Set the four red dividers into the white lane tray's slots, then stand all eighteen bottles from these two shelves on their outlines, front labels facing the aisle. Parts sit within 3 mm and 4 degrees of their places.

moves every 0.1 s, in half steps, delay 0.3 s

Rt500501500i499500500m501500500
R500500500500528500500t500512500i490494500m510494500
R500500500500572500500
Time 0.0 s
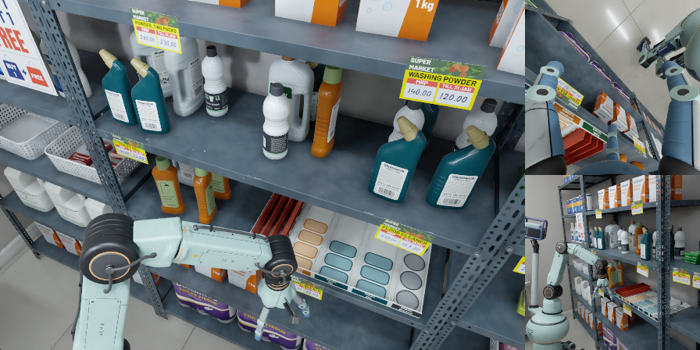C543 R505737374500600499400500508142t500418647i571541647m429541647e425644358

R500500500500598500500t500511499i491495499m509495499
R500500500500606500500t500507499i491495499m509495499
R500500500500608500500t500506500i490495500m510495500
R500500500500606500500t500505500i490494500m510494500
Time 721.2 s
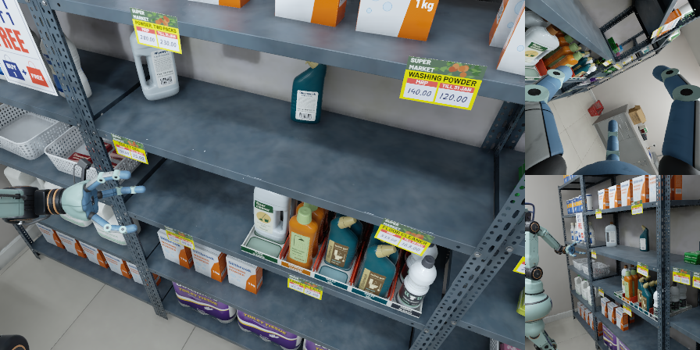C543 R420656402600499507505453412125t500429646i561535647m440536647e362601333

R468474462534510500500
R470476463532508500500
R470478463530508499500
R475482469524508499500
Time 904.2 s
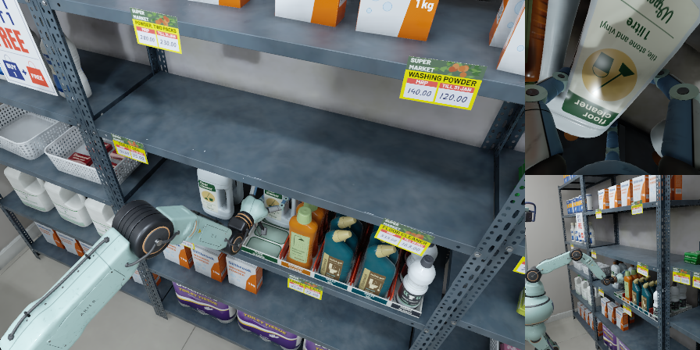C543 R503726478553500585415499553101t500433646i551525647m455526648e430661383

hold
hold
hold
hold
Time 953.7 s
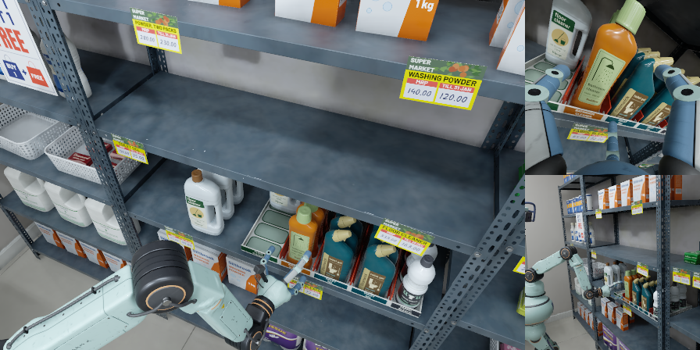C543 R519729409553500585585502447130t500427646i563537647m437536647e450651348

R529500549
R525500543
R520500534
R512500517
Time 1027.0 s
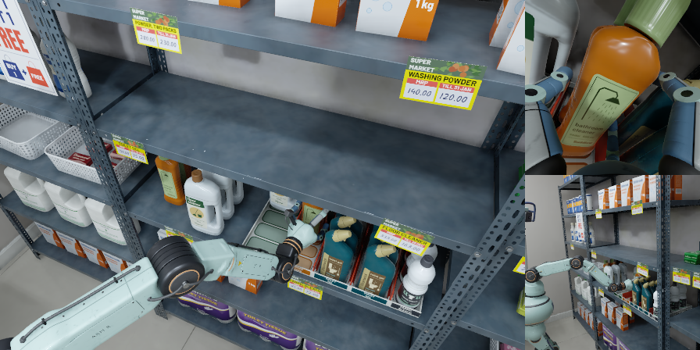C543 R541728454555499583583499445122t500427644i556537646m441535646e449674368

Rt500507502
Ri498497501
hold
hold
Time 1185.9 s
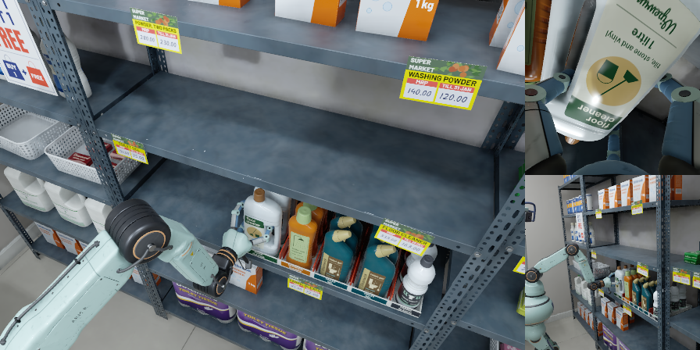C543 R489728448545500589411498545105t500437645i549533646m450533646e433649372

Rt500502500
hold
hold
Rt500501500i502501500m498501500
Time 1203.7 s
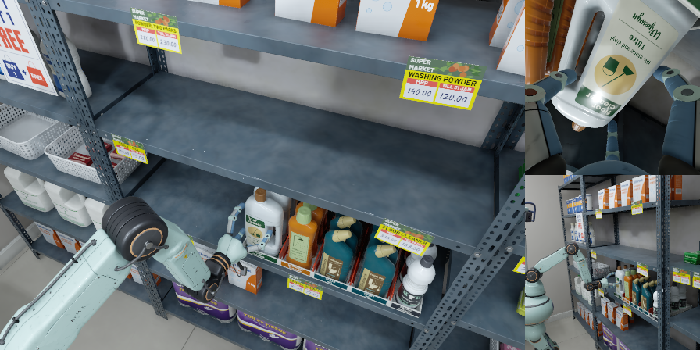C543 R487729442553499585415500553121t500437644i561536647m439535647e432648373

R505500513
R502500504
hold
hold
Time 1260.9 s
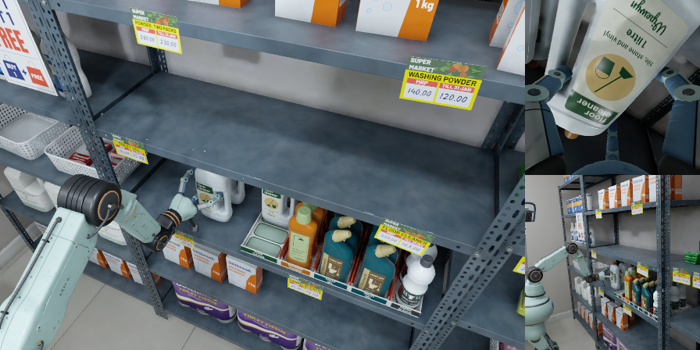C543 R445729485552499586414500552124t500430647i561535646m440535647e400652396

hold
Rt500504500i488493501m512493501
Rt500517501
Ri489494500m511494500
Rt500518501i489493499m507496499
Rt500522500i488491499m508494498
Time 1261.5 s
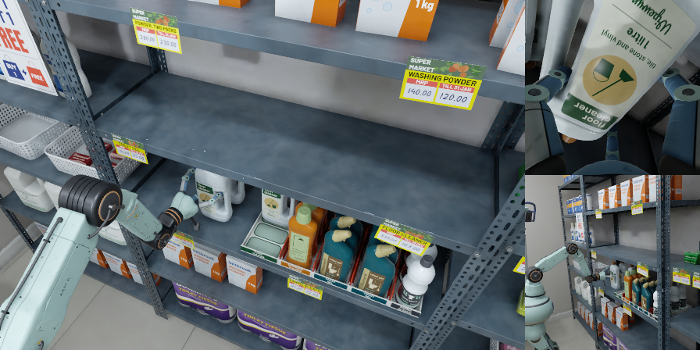C543 R446729486552499586414500552120t500431647i559534647m441534647e401652396

Rt500525500m509491499
Rt500530499m511487499
Rt500532498m513483499
Rt500532497m514479498
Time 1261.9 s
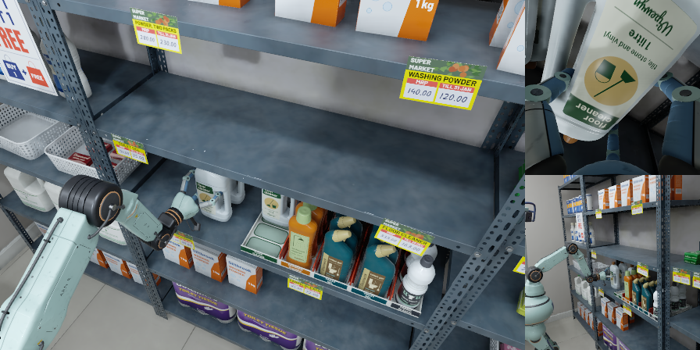C543 R446729486552499586414500552105t500437647i550532646m450531646e401652396

hold
hold
R498498500
R500496500
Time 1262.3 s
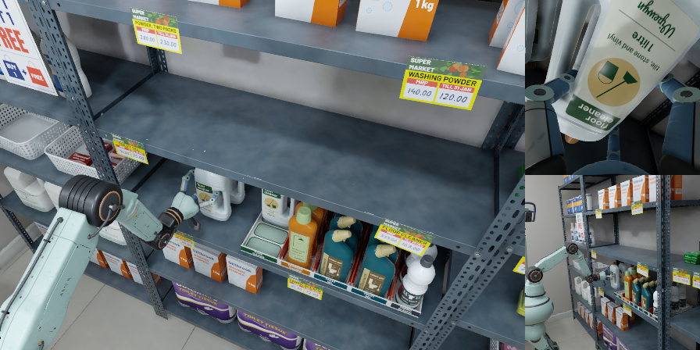C543 R446729486552500586414500552103t500441648i549535646m451533646e401652396

R500492500
R500486500t500511497m504490501
R500480500t500513497m506484501
R500476500t500515497m507478501
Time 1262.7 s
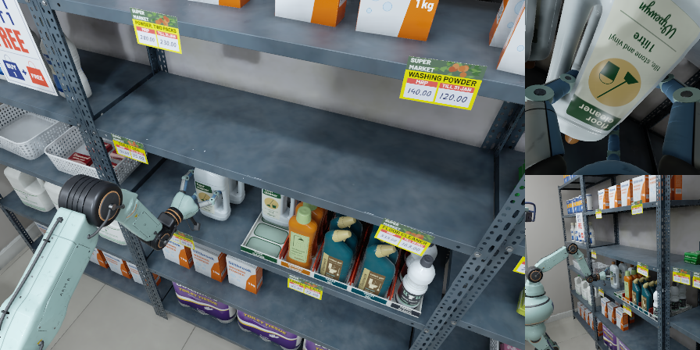C543 R446729486551500586414500551103t500442648i549535646m451533646e401652396

R500482498t500523497m509477500
R500486498t500531497m507477498
R500492498498500498500t500532497
hold
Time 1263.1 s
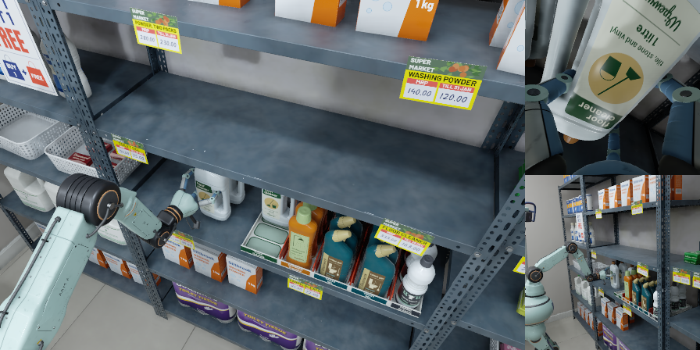C543 R446727486552500586414499552101t500438645i548533646m454530647e400650395

R502494498
R515488488
R533482473
R553476458498498498500
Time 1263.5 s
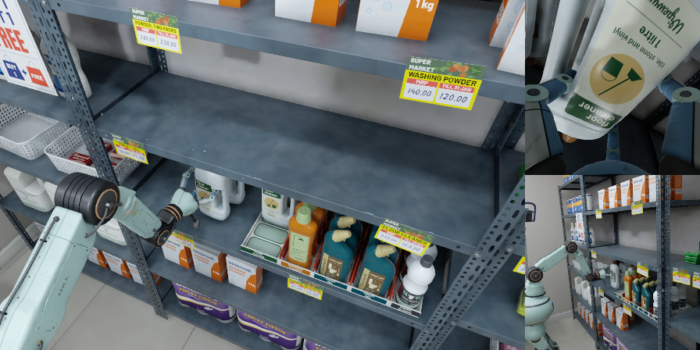C543 R446726486552500586414500552100t500439645i548534646m454529647e400649395

R566474447
R571474443498498496500
R568476445
R564480449
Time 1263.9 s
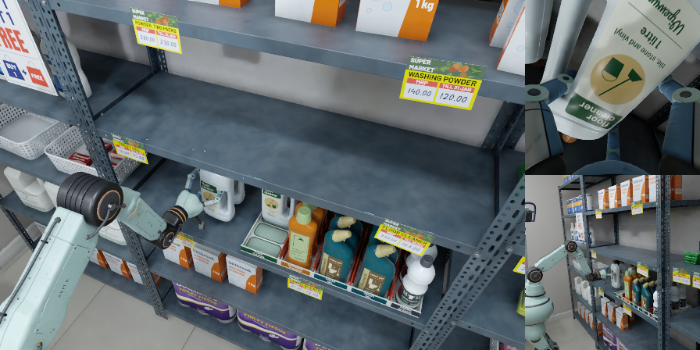C543 R453723481551500586414500551100t500440645i547535646m453529647e405646391

R562482450500498498500
R566484449
R570484445498498496500
R570486445
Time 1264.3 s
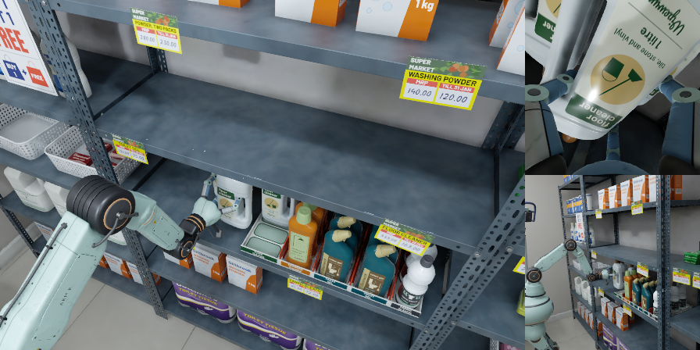C543 R468719469550500587413501550100t500440645i547534646m453529647e414642383

R566488449498498498500
R550494467
R533502490
R523518515
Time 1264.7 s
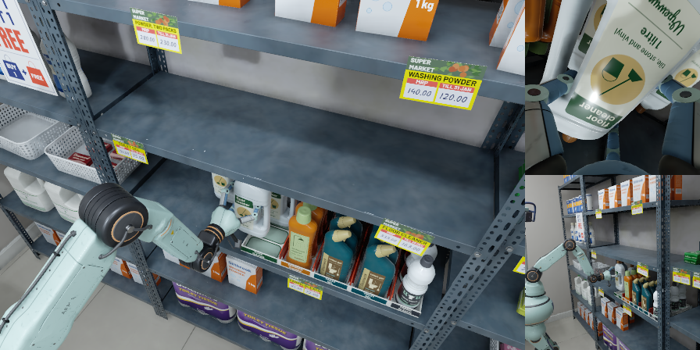C543 R483717457549500587413503549100t500440645i547534646m453529647e423640375

R519528532
R514528534
R511520527
R505510513
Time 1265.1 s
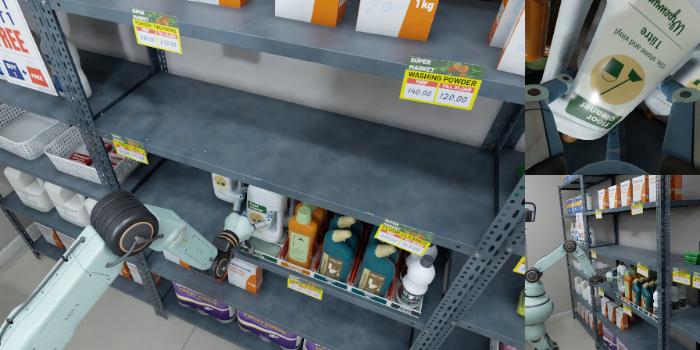C543 R491717454548500588412503548100t500440645i547534646m453529647e429643372

R500500502
hold
hold
hold
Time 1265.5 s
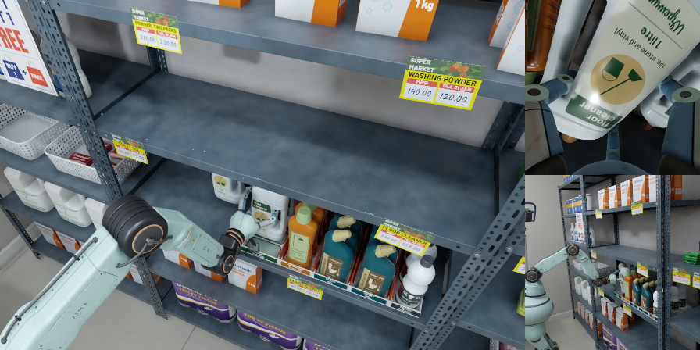C543 R495724461548500588412503548100t500440645i547534646m453529647e430650376

hold
hold
hold
hold
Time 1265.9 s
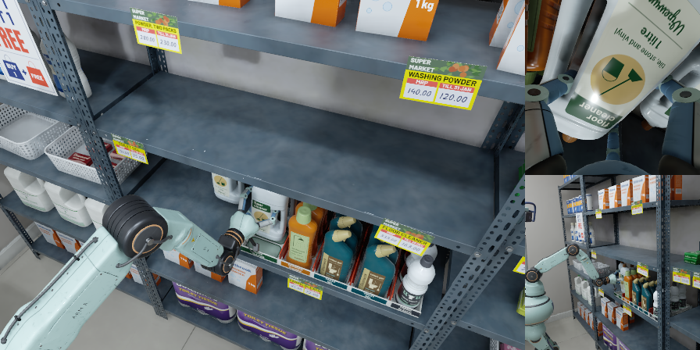C543 R495724460548500588412503548100t500440645i547534646m453529647e430650376

R498494498
hold
hold
hold
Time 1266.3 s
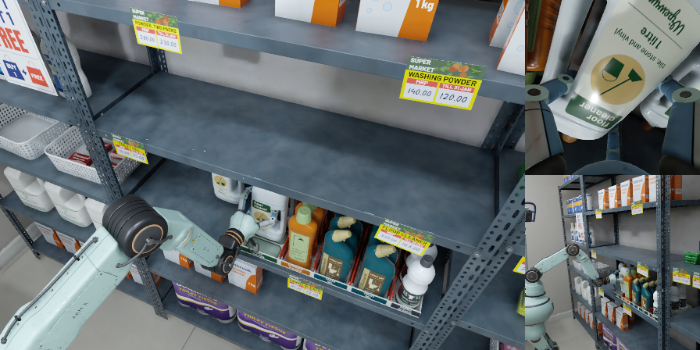C543 R495724460548500588412503548100t500440645i547534646m453529647e430650376

R502498504498496496500
R505500511
R505506511498496496500
R501508506
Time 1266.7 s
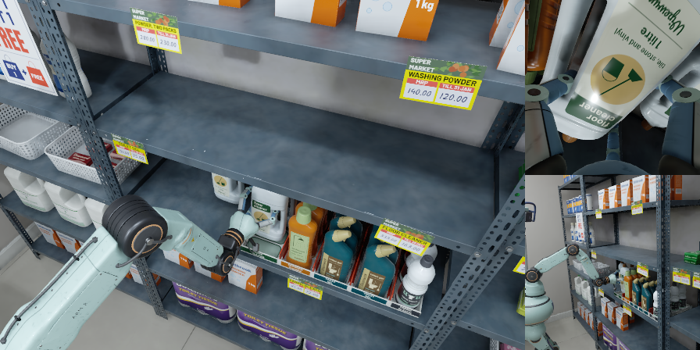C543 R494724460548500588412503548100t500440645i547534646m453529647e430649376

hold
hold
hold
hold
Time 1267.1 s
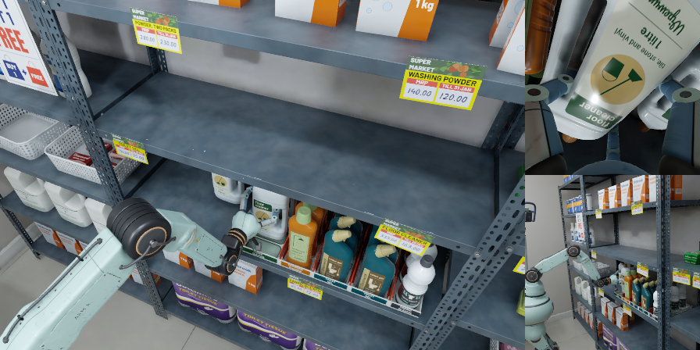C543 R495726462546500589411505545100t500440645i547534646m453529647e432652377

hold
hold
hold
R498498500
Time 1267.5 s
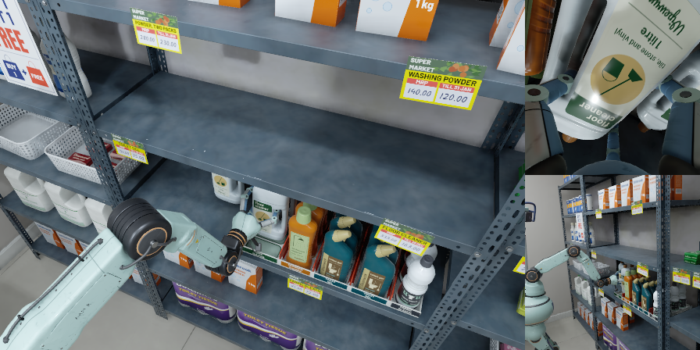C543 R495726462546500589411505545100t500440645i547534646m453529647e432653377

R498502502
R498502502
R500498500
R500498498
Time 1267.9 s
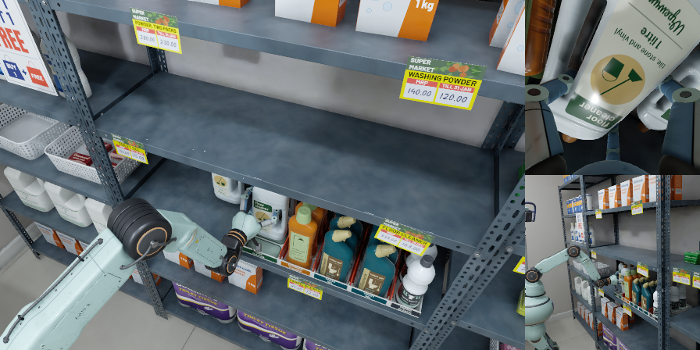C543 R495726462546500589411505545100t500440645i547534646m453529647e432653377

hold
hold
hold
hold
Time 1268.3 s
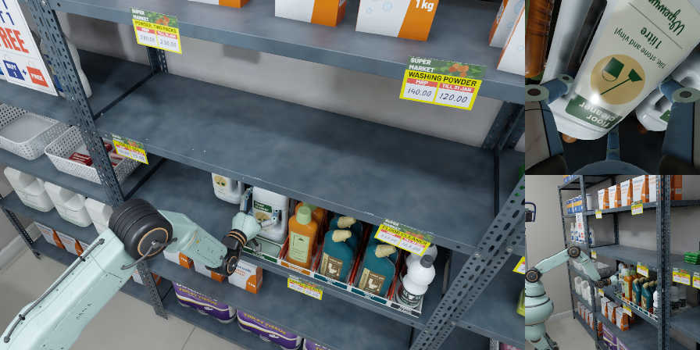C543 R495727463546500589411505545100t500440645i547534646m453529647e432654377

R498500498t500503500i496493500m499499499
R498502498
R500502500500500500500m500498500
R500504500i497494500m501498500
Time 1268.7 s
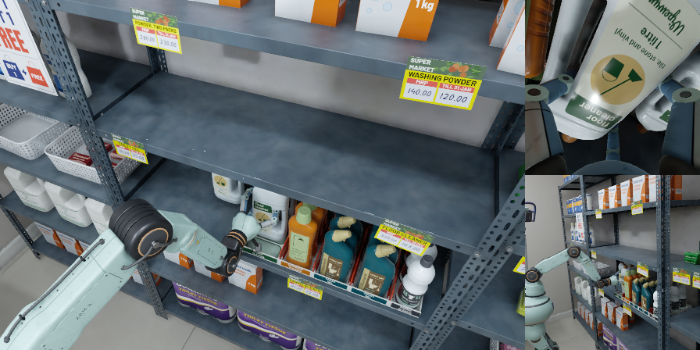C543 R495727463546500589411505545100t500440645i547535646m453529647e432654377

hold
Rt500506501i499497500m501499500
hold
hold
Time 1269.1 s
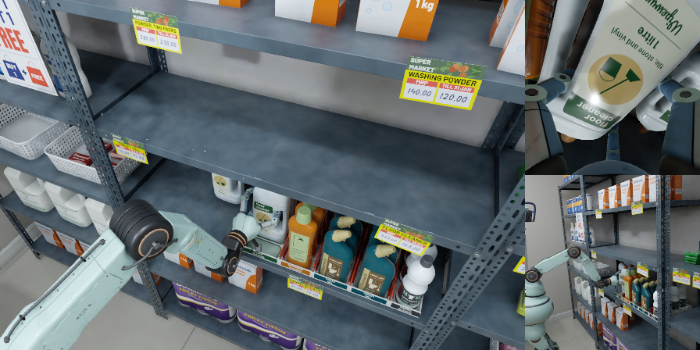C543 R496728463546500589411504546102t500436645i546534646m452530647e432654377

Rt500494499i504502500m496502500
hold
Rt500494499i505502500m496502500
R500502500t500496499i505502499m496502499
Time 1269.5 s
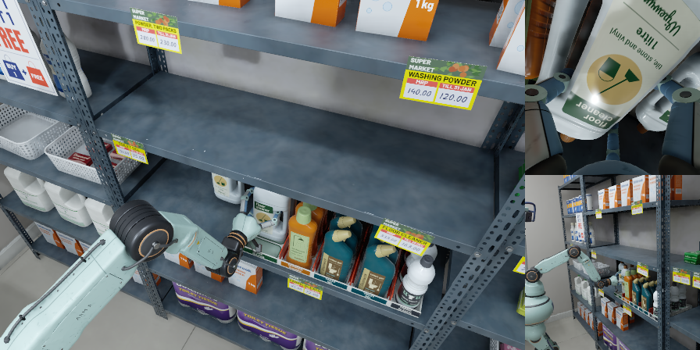C543 R496728463546500589411505545103t500435645i546534645m452530647e433654377

R500502500t500501501i504499500m496502499
Rt500503502
hold
Rt500503501i502498500m498500500
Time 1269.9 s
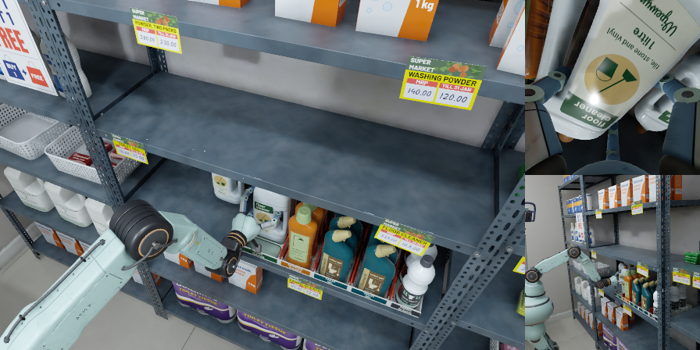C543 R495728463545500589411505545113t500429644i550536645m448532647e432655378

hold
Rt500503500
Ri501499501
Rt500504500i500497501
hold
Rt500504501i501497501
Rt500503501
R500502502t500502501
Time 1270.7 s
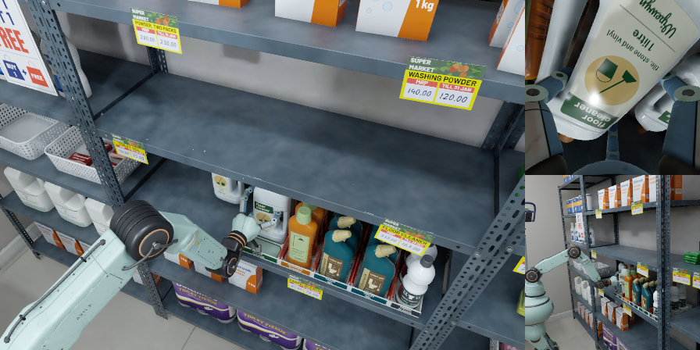C543 R495728463545500589411505545115t500433646i555533646m444533646e433655378

Ri502499500
R500500502500500500500i504500500
hold
Rt500501500i503503500
R500502502i504505499m498501500
R500504502t500503499
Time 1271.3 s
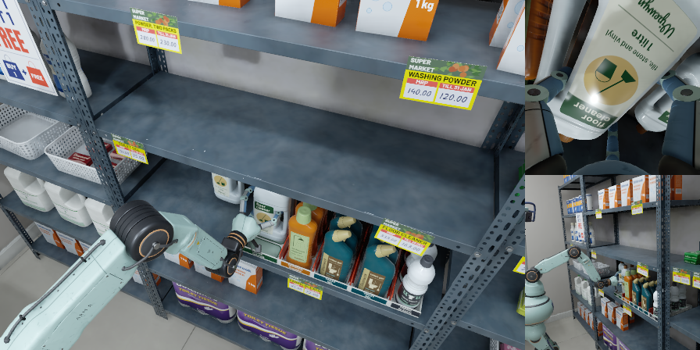C543 R495728463546500589411505546116t500432646i556533647m444533646e433655378

R500504500i502502500
R498504500t500505500i500500501m498501501
R498502500t500505501
Rt500506501i499499500m498501500
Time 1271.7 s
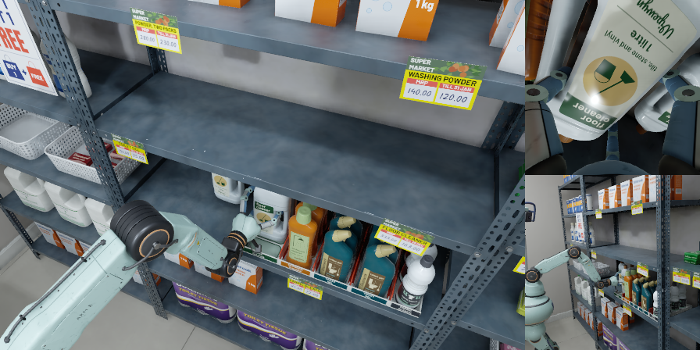C543 R495729463546500589411505545121t500432646i560537646m443534646e433655378

Rt500507502m498501500
Rt500508502
R498500502t500508502
Rt500507500
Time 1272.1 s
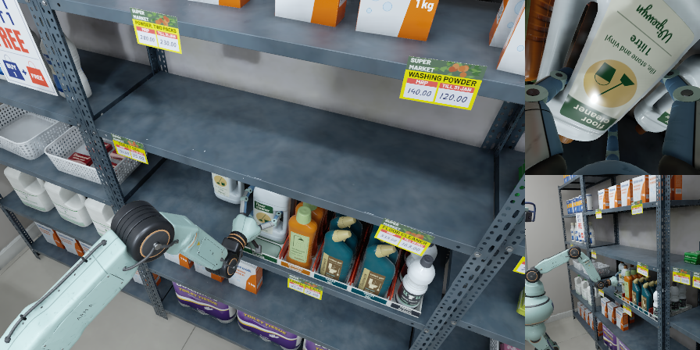C543 R495729463545500589411505545121t500434646i560537647m440535647e433656378

R496502504t500503500
Rt500499499i501499500
Rt500498498
Rt500497498
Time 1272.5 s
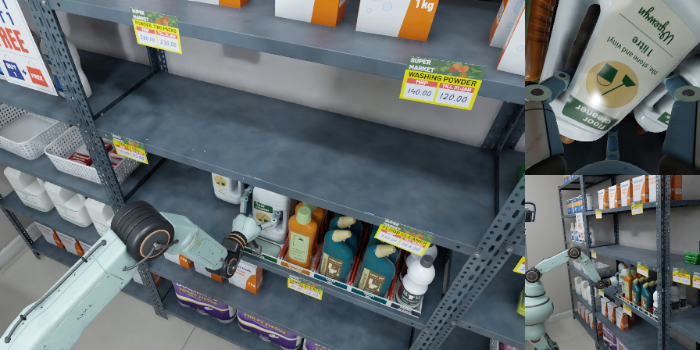C543 R495729463546500589411505546120t500437647i560537646m439536647e433656378

Rt500498498
Rt500500499
Rt500502501
hold
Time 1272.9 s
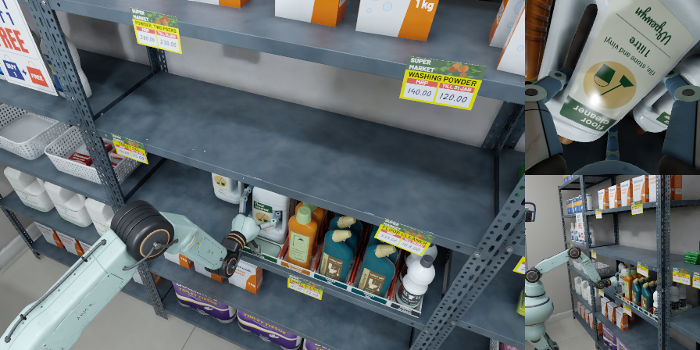C543 R495730463545500589411505545123t500432645i561536646m439536647e433656378

Rt500503502
Rt500505502
Rt500506502
Rt500504502i502500500m498501500
Rt500499502
Rt500497502i501499501m498501500
Rt500493500i501499501m498501500
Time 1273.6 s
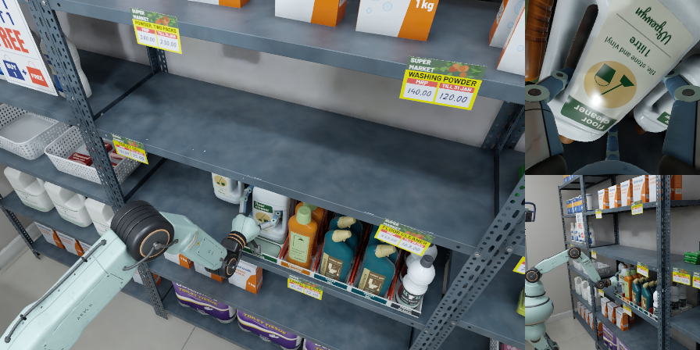C543 R495730463546500589411504546122t500435647i561536646m439536647e433656378

Rt500492498i502501500m498501500
Rt500496498i503502500m498501500
Rt500497497m498501500
Rt500496497
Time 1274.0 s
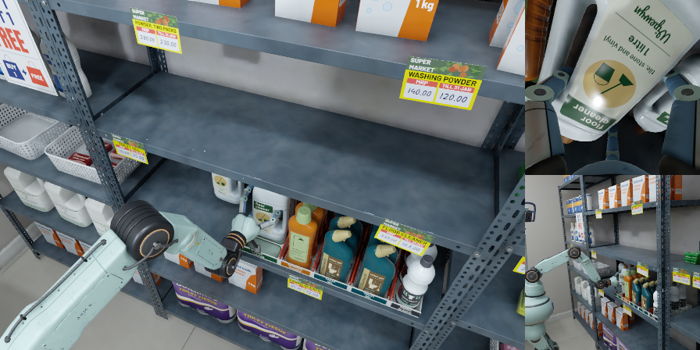C543 R495730463546500589411505545127t500432648i563536647m437537647e432656378

Rt500495497m499500500
Rt500497498
Rt500500499
Rt500504501
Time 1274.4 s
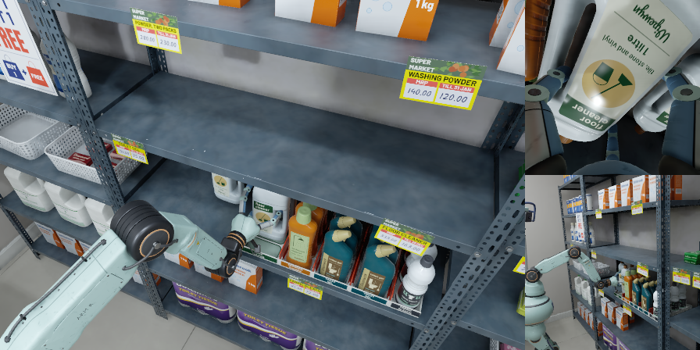C543 R495730463545500589411505545132t500430646i566538647m434539647e432656378

Rt500509502
Rt500510502
R498500498t500503501
R496500496t500502501
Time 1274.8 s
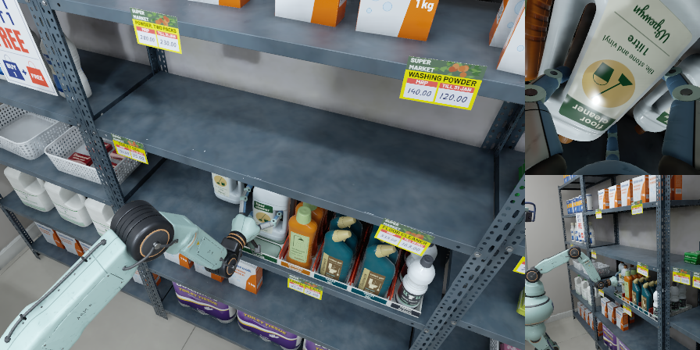C543 R495730463545500589411505545132t500430645i566538647m434538647e433656378

R495500493t500501500
R495500491t500501500
R495500493t500500499
hold
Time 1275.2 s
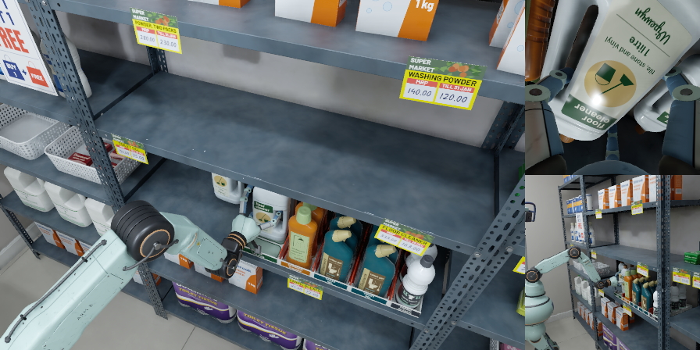C543 R495730463545500589411505545130t500434647i566538647m434538647e433655378

hold
R500500500t500501500
Rt500503501
Rt500504502
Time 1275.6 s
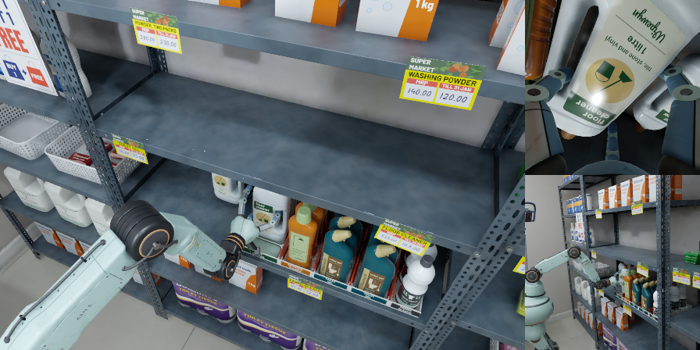C543 R494730461545500589411505545130t500433646i566538647m434538647e433655377

Rt500504502
Rt500504501
hold
Rt500502500
Rt500500499
Rt500498498
R498500500t500497498
R498500498
Rt500500499
R500500498t500501501
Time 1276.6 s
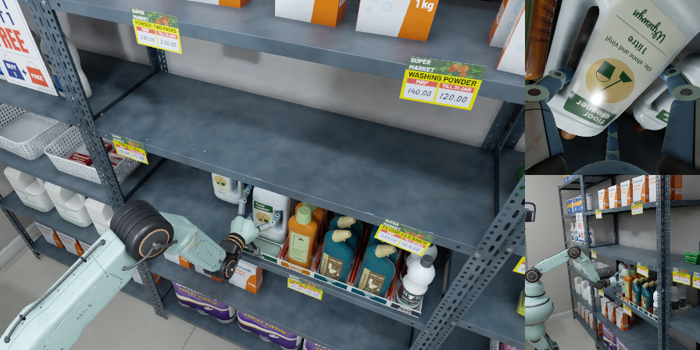C543 R494730461545500589411505545131t500433646i566538647m434538647e433655377

hold
hold
Rt500500501
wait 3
R500500496
R499500494
R497500490
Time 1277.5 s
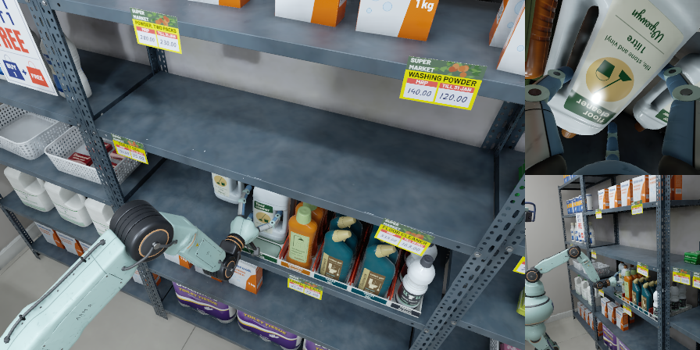C543 R494730461545500589411505545131t500432646i566538647m434538647e433655377

R497500488
R499500492
R498500498
hold
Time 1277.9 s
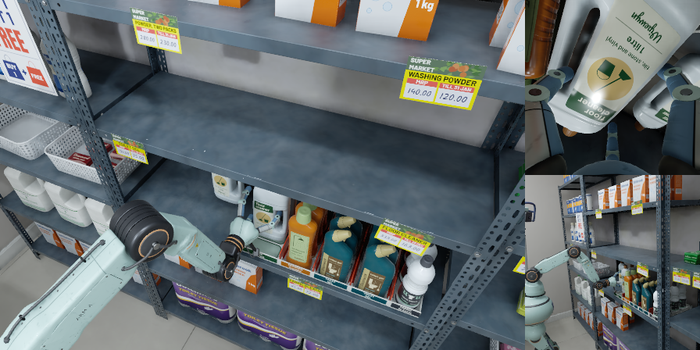C543 R494730460546500589411505545131t500432646i566538647m434538647e433654377

hold
R497500492
R492500479
R485498468
R480496460
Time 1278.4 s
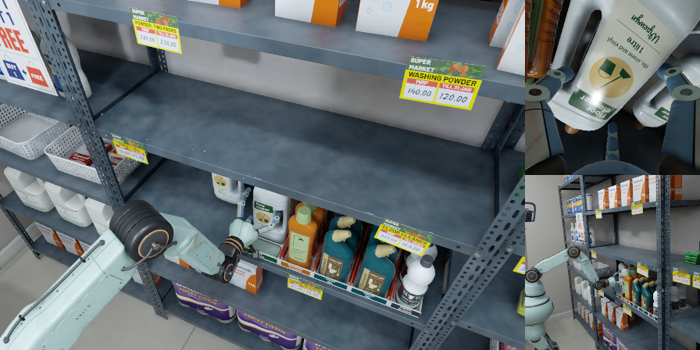C543 R493730458545500589411505545131t500432646i566538647m434538647e433654377

R477496453
R477496453
R485498470
hold
